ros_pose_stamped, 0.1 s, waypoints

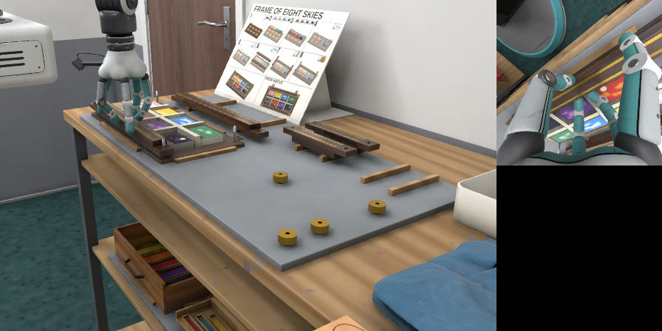R 384 238 58, 1 1 -100, 100 0 1, 28, tips 0 -25 147, 89 -29 145, 13 16 146, -13 16 146, -95 -31 143. Base. Camera -13 -855 369, 51 78 -36, 83 -55 0
pose: {position: {x: 0.3835, y: 0.2380, z: 0.0576}, orientation: {x: -0.706, y: -0.708, z: -0.006, w: 0.000}}
gripper: {position: 0.0279}
thumb: {thumb_x: 0.0000, thumb_y: -0.0245, thumb_z: 0.1467}
index: {index_x: 0.0890, index_y: -0.0289, index_z: 0.1447}
middle: {middle_x: 0.0125, middle_y: 0.0164, middle_z: 0.1462}
ring: {ring_x: -0.0129, ring_y: 0.0162, ring_z: 0.1460}
little: {little_x: -0.0950, little_y: -0.0308, little_z: 0.1432}
base: {forward: 0.0000, left: 0.0000, turn_left: 0.000}

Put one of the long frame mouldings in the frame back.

pose: {position: {x: 0.3826, y: 0.2377, z: 0.0586}, orientation: {x: -0.707, y: -0.708, z: -0.007, w: -0.002}}
gripper: {position: 0.0143}
thumb: {thumb_x: 0.0000, thumb_y: -0.0255, thumb_z: 0.1467}
index: {index_x: 0.0898, index_y: -0.0288, index_z: 0.1448}
middle: {middle_x: 0.0125, middle_y: 0.0173, middle_z: 0.1462}
ring: {ring_x: -0.0138, ring_y: 0.0162, ring_z: 0.1460}
little: {little_x: -0.0960, little_y: -0.0308, little_z: 0.1432}
base: {forward: 0.0001, left: -0.0002, turn_left: 0.000}
